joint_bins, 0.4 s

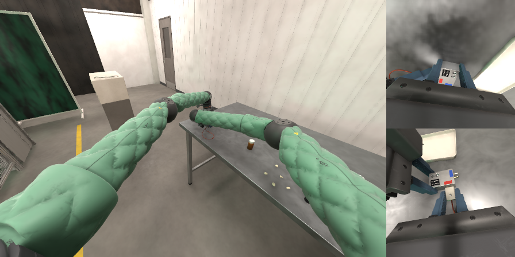R joints 85 -2 -103 59 44 -81 100, 1024 141 19, 63 -36 -69, -49 -87 0, 21. L joints 90 9 -117 27 125 -81 74, 1086 156 17, -10 -16 -98, 86 -51 0, 39. Torso joints 640. Camera 155 26 568, 80 23 -55, 27 -96 0

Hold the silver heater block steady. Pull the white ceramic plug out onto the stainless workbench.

128 128 128 130 128 126 129 0 128 129 128 129 127 128 129 1 128
